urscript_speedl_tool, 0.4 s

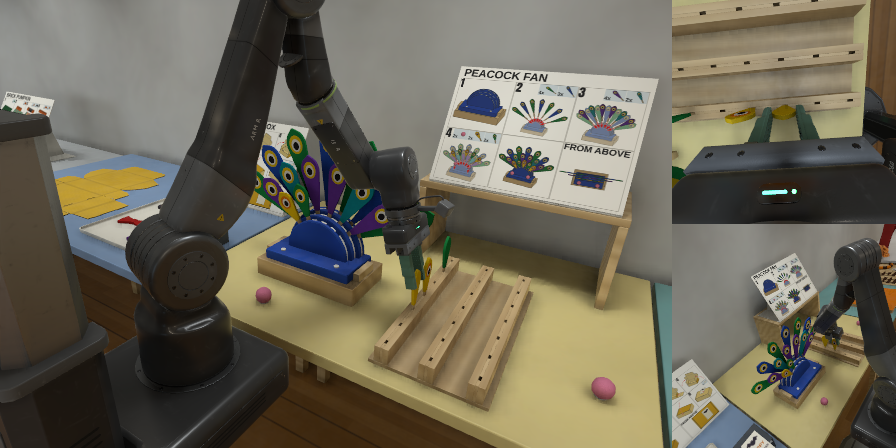R 170 446 767, 23 96 -15, -52 0 -85, 33. Base. Camera 557, 1 40 92, 100 -3 0

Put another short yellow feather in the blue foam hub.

speedl(in_tool([0.008, 0.001, -0.023, 0.00, 0.00, 0.00]), a=5)
rq_move(184)
set_base([0.000, 0.000, 0.000])
